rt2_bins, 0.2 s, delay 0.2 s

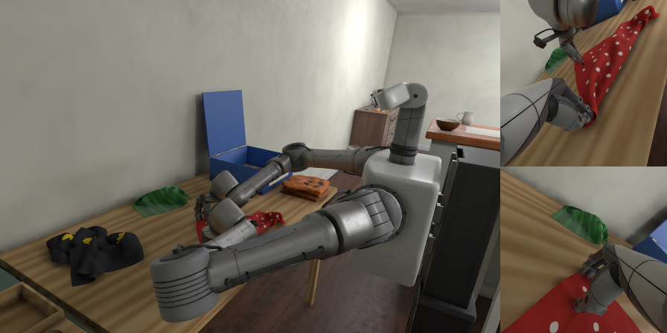R 718 -52 797, 3 -1 -100, 91 -42 4, 51, tips 13 17 134, 25 84 136, 7 84 135, -11 84 131. L 511 157 818, 0 0 -100, -82 58 0, 0, tips 18 -50 133, 28 -56 136, 5 -51 135, -11 -52 131. Base. Camera -2 921 1426, 45 -84 -31, -87 -50 7

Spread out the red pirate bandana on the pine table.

0 128 128 128 128 128 128 134 128 129 128 128 126 128 128 127 128 128 127 128 128 128 128 128 128 128 255 128 128 127 128 128 128 128 128 128 128 128 128 128 128 128
